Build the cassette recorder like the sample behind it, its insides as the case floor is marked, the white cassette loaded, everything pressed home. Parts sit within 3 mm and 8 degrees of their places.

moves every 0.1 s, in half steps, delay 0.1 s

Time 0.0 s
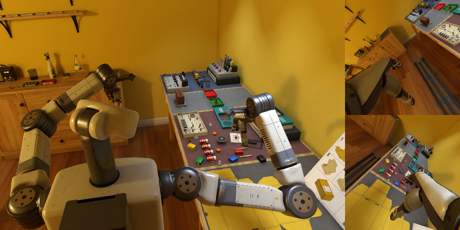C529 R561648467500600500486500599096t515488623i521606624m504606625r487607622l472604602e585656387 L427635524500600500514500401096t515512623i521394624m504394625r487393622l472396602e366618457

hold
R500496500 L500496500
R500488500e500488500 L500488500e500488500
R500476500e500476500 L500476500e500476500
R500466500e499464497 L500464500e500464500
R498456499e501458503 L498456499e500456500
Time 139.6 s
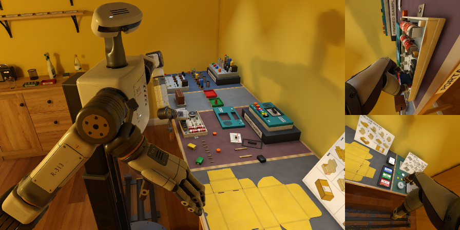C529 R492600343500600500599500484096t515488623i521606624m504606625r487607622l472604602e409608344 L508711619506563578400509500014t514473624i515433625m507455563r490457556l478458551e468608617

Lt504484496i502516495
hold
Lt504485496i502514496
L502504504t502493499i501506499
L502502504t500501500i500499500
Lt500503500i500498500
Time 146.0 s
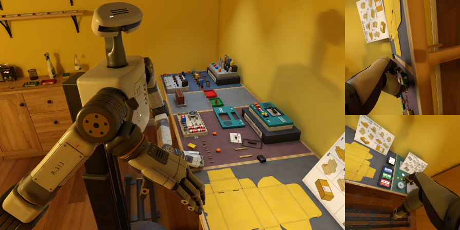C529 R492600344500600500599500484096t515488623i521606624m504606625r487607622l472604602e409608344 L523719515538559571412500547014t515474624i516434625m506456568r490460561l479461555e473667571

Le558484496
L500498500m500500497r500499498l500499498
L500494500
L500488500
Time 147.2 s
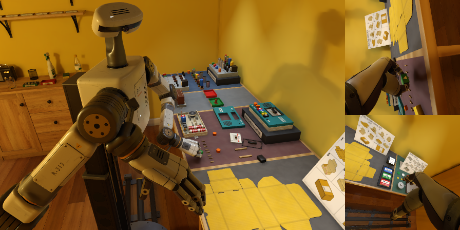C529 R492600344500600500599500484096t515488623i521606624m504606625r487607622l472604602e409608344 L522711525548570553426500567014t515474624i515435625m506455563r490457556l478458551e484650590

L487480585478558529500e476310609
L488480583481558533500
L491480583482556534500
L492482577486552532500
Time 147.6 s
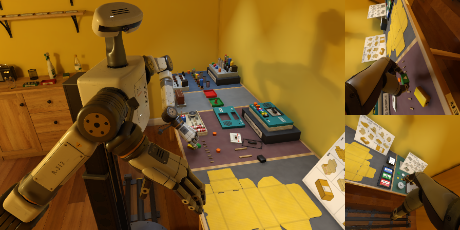C529 R492600344500600500599500484096t515488623i521606624m504606625r487607622l472604602e409608345 L519708538548584526454499589014t515474624i515435625m506455563r490457556l478458551e480615613

L494488563492542526500
L497490555497536522500
L498492549497534522500
L498488557497540527500
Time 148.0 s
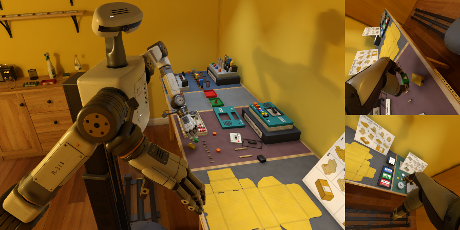C529 R492600344500600500599500484096t515488623i521606624m504606625r487607622l472604602e409608345 L517705551536593507483499599014t515474624i515435625m506455563r490457556l478458551e473596617

L496484572498552532500
L493482587503562538500
L493482589508566542500t501483495
L493482589514566540500
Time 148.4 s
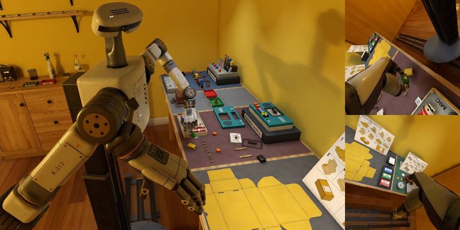C529 R492600344500600500599500484096t515488623i521606624m504606625r487607622l472604602e409608344 L515702566513599497523500597014t515474624i515435625m506455563r490457556l478458551e472592617

L493482587519566539500
L491484585523566537500
L491484583527566535500
L491484583532566531500e540534486
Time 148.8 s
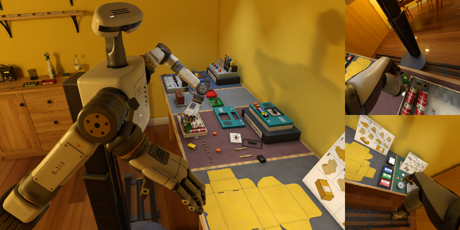C529 R492600344500600500599500484096t515488623i521606624m504606625r487607622l472604602e409608344 L513698582491599507559500581014t515474624i515435625m506455563r490457556l478458551e477599616

L490484580534566528500e535524487
L490486580536566522500e528516490
L486490575537564517500
L488498564533556512500
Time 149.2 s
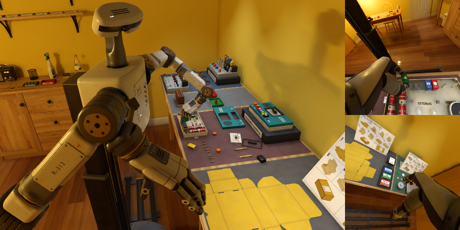C529 R492600344500600500599500484096t515488623i521606624m504606625r487607622l472604602e409608345 L511694600482592535588500547014t515474624i515435625m506455563r490457556l478458551e484603614

L490510551528544509500
L492526533520530506500
L495538518512518503500
L497544508
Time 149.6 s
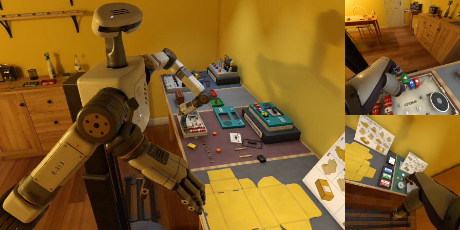C529 R492600344500600500599500484096t515488623i521606624m504606625r487607622l472604602e409608344 L509695612490582556598500518014t515474624i515435625m506455563r490457556l478458551e485606613

L501540503
L500530500
L498520499
hold
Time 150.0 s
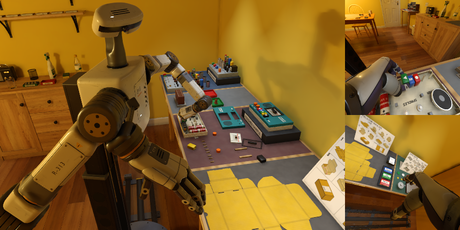C529 R492600344500600500599500484096t515488623i521606624m504606625r487607622l472604602e409608344 L509703613491581558599500514014t515474624i515435625m506455563r490457556l478458551e488610611

L500504500
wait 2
L501500498500502500500
L500500500
L499502502
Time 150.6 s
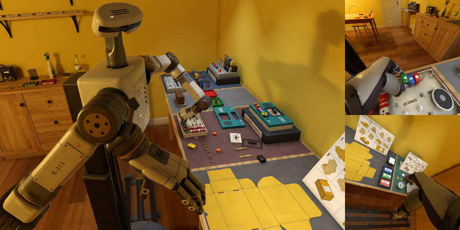C529 R492600344500600500599500484096t515488623i521606624m504606625r487607622l472604602e409608344 L509704613491581558599500514014t515474624i515435625m506455563r490457556l478458551e488611611

L498504503
L498506503
L498510503
L499512502
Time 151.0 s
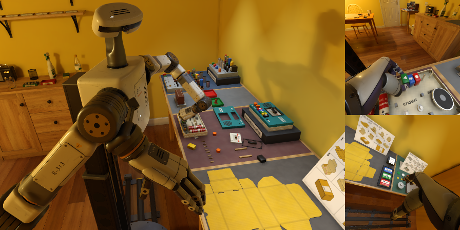C529 R492600344500600500599500484096t515488623i521606624m504606625r487607622l472604602e409608344 L508705613492581558599500514014t515474624i515435625m506455563r490457556l478458551e488611611

L500512500
L500512500
L500512500
L500512500501500498500
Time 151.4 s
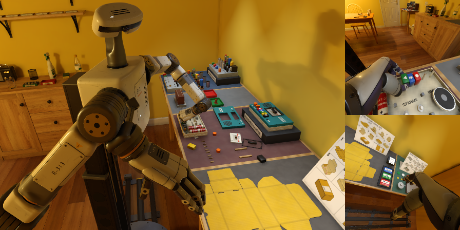C529 R492600344500600500599500484096t515488623i521606624m504606625r487607622l472604602e409608344 L508708614492581558599500514014t515474624i515435625m506455563r490457556l478458551e489612610

L500512500
L500512500
L500512500t500483495
L501512498
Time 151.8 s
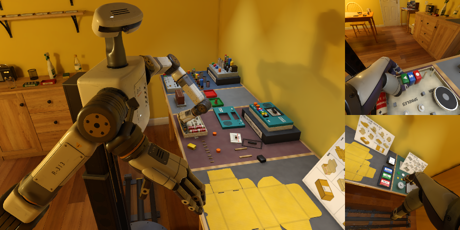C529 R492600344500600500599500484096t515488623i521606624m504606625r487607622l472604602e409608344 L508710614492580559599500514014t515474624i515435625m506455563r490457556l478458551e490614610

L500514500
L500514500
hold
L502502501
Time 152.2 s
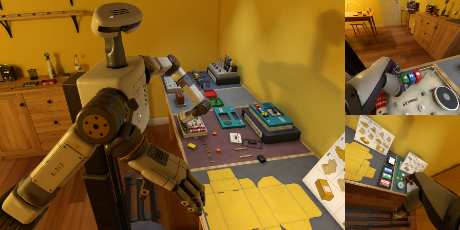C529 R492600343500600500599500484096t515488623i521606624m504606625r487607622l472604602e409608344 L508711613492580559599499514014t516474624i515435625m506455563r490457556l478458551e490614609

hold
hold
hold
hold
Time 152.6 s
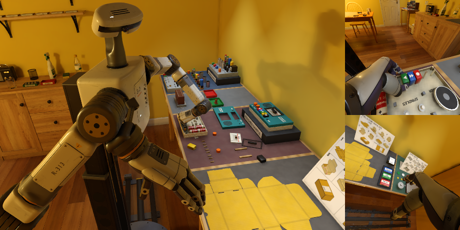C529 R492600344500600500599500484096t515488623i521606624m504606625r487607622l472604602e409608344 L508710614492580559599500514014t515474624i515435625m506455563r490457556l478458551e490614610

hold
L502500501
hold
hold
L500502500
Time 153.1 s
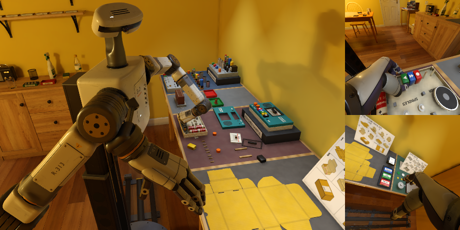C529 R492600344500600500599500484096t515488623i521606624m504606625r487607622l472604602e409608344 L508710614492581559599500514014t515474624i515434625m506455563r490457556l478458551e490614610

L500500500
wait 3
Lt500488497i502511497
L500502500t500497499i501503499
L500504500t500501500i500499500
Lt500503500i500497500
Lt500503500i500497500
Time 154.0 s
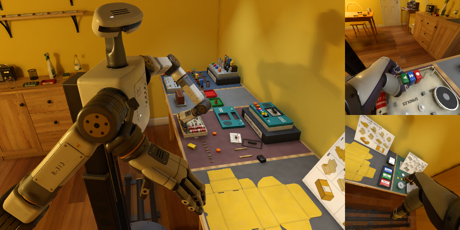C529 R492600344500600500599500484096t515488623i521606624m504606625r487607622l472604602e409608344 L508710614492581559599499514016t515475624i515433625m506455563r490457556l478458551e490614610

hold
Li500498500m500501503r500501502l500501501
Li500498500m500500506r500504504l500500503
Lm500500506r500501505l500501504
L500496500i500499500m500500506r500501503l501503504
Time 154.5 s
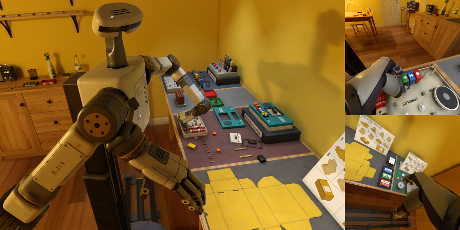C529 R492600344500600500599500484096t515488623i521606624m504606625r487607622l472604602e409608344 L508711614492581559599500514020t515478624i515429625m506456566r490458558l478459552e490614610

L500492500t500501501m500501505r500499504l501502505
L500484500m500500502
L501478498m500500502r500500503
L501470498497498501500m500500502r500500502l500500502
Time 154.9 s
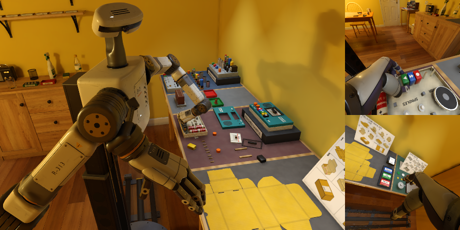C529 R492600344500600500599500484096t515488623i521606624m504606625r487607622l472604602e409608344 L508709614492581559599500513021t515479624i515428625m506457572r490459563l478461558e489613610

L502470494493498500500t500498499r500501502
L502474482483494496500t500499500
L503482466472488491500r500501501
L504492450458482487500
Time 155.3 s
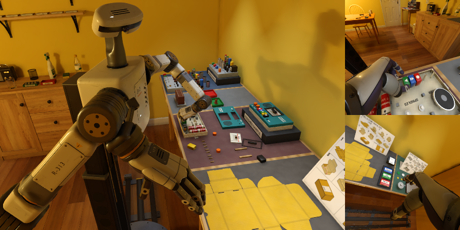C529 R492600344500600500599500484096t515488623i521606624m504606625r487607622l472604602e409608344 L508704613492583556599500514020t515478624i515428625m506457574r490459565l478461560e487609612

L502500439447476482500
L502506432439472476500
L503510427435470471500
L503512423437470465500
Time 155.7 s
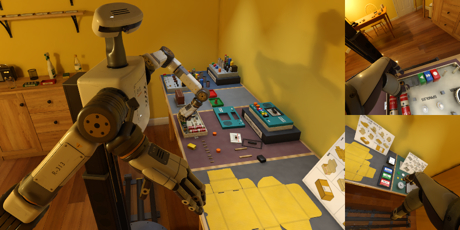C529 R492600344500600500599500484096t515488623i521606624m504606625r487607622l472604602e409608344 L509703599497597522595496531020t515478625i515428625m506457574r490460566l478461560e481603615

L502514422439470462500
L500516421440468460500
L499516422443468459500
L497516428448468458500
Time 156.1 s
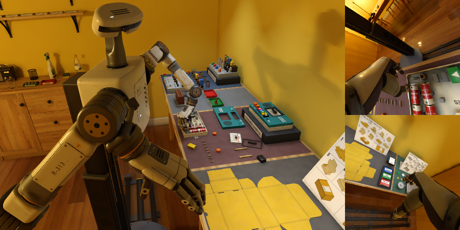C529 R492600344500600500599500484096t515488623i521606624m504606625r487607622l472604602e409608344 L511706581521596482584491553020t515478625i515428625m506457574r490460566l478461560e474596617

L498516431454468457500
L499518437460470459500
L499518440465474459500
L497518443468476462500
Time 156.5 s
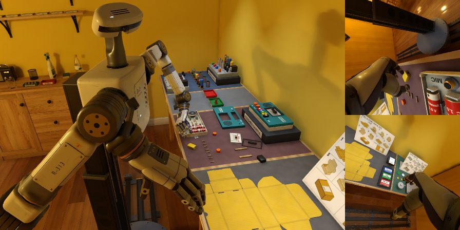C529 R492600344500600500599500484096t515488623i521606624m504606625r487607622l472604602e409608344 L512708566552576462568490573020t515478625i515428625m506457574r490460566l478461560e472595617

L497520450472478467500
L498520460479482474500
L499520476488488482500
L501516488495494489500
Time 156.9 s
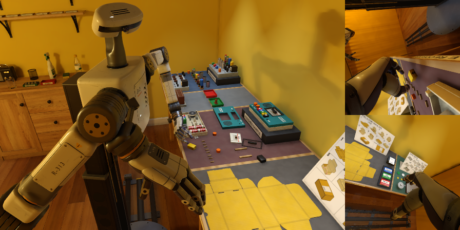C529 R492600344500600500599500484096t515488623i521606624m504606625r487607622l472604602e409608344 L513711556573554459554492584020t515478625i515428625m506457574r490460566l478461560e476603616

L501514496
L499510497498498499500
L498506499
L500504500
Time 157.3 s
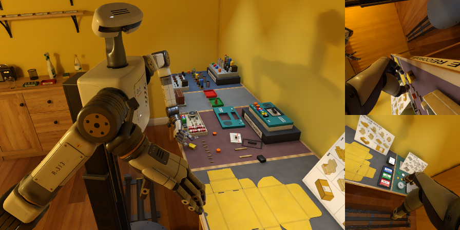C529 R492600344500600500599500484096t515488623i521606624m504606625r487607622l472604602e409608344 L513714555577549460551491586020t515478625i515428625m506457574r490460566l478461560e477607615

hold
hold
L500502500
L500506500
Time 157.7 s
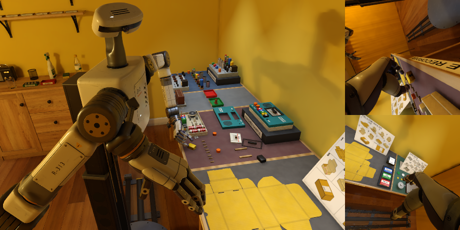C529 R492600344500600500599500484096t515488623i521606624m504606625r487607622l472604602e409608344 L513714555577549460550492586020t515478625i515428625m506457574r490460566l478461560e477608615

L500512500500502500500
L500516500
L500518500
L500520500
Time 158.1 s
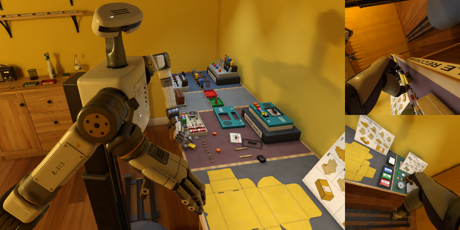C529 R492600344500600500599500484096t515488623i521606624m504606625r487607622l472604602e409608344 L513716555577549459551492586020t515478625i515428625m506457574r490460566l478461560e477610615

L500514500
L500510500t500494500i500504501
hold
Lt500494500i500505500
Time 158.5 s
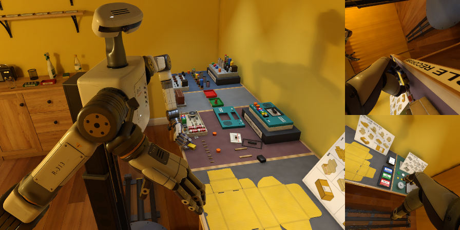C529 R492600344500600500599500484096t515488623i521606624m504606625r487607622l472604602e409608344 L513719555577549459551492586017t515475625i515430626m507457574r490460566l478461560e478612614

Lt500499499
Lt501493498i501510498m500500499r500500499l501500499
Lt501486496i502515496m500500497r500500497l501500497
Lt502482495i503518495
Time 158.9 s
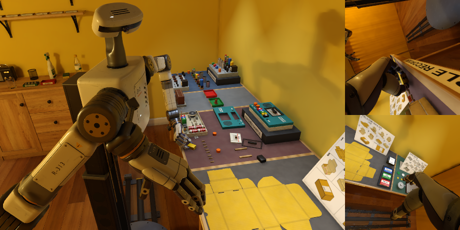C529 R492600344500600500599500484096t515488623i521606624m504606625r487607622l472604602e409608344 L513719555577549459551492586014t515474624i515432626m507457574r490460565l479461559e478613614

L500498500i502517495m500500497r500500497l501500497
L500494500i502517495m500500497r500500497l501499497
L500488500m500500497r500500497
L500484500m500500497r500500497l500500498
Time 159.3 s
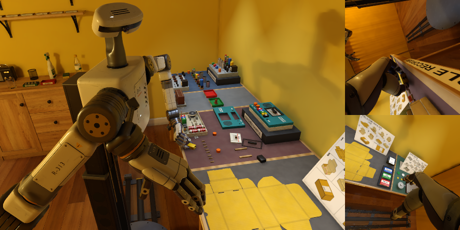C529 R492600344500600500599500484096t515488623i521606624m504606625r487607622l472604602e409608344 L513719555577550459551492586013t515473624i515433626m507456569r490460561l479460555e478612614

L501478506503502502500m500500497r500499497l500500498
L501472510506504506500
L501468524513510516500m500500497r500499498l500499498
L500466536521516523500
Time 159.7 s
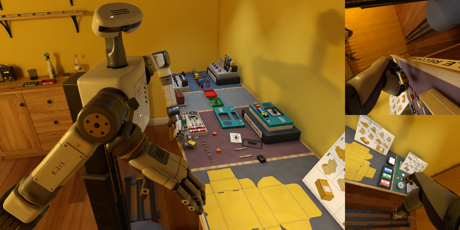C529 R492600344500600500599500484096t515488623i521606624m504606625r487607622l472604602e409608344 L513714556574553459553491584013t515473624i515433626m507456566r490459558l479460553e477607615

L501466549529520529500
L502470552532522531500m500499498r499499499l500499499
L502472554535522533500
L500472558540524534500
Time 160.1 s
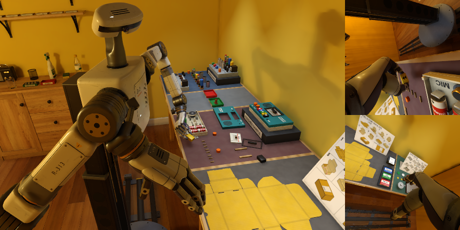C529 R492600344500600500599500484096t515488623i521606624m504606625r487607622l472604602e409608344 L512708566556574463566487574013t515473624i515433626m507456563r490458557l478459552e473596617

L499472562544526534500r500498499
L501470568550530536500
L501468575559532537500
L499468577565532536500
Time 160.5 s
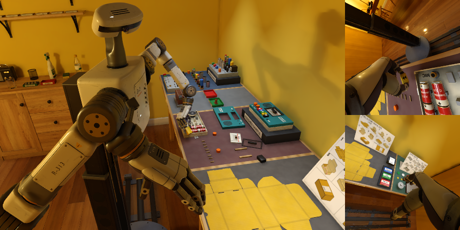C529 R492600344500600500599500484096t515488623i521606624m504606625r487607622l472604602e409608344 L511704577534591477580484558013t515473624i515433626m507455563r490457556l478458551e471591618

L498468578568532531500
L497470577569534527500
L494472573568534524500
L496482564562530519500
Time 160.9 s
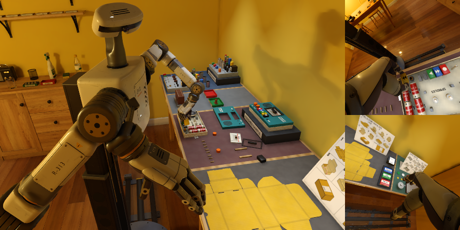C529 R492600344500600500599500484096t515488623i521606624m504606625r487607622l472604602e409608344 L510697594514598515594482530013t515473624i515433626m507455563r490457556l478459551e474594617

L496496550552524513500
L494516534537516510500
L494534520523510506500
L496542509
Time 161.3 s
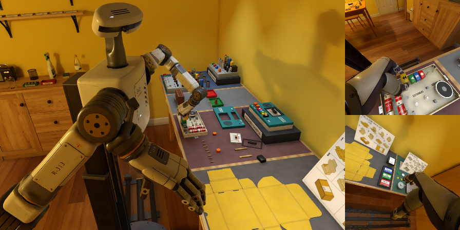C529 R492600344500600500599500484096t515488623i521606624m504606625r487607622l472604602e409608344 L510696607510587549599485507013t515473624i515433626m507455563r490457556l478459551e478600616

L496540502503502502500
L498532499
L498522499
L498512499
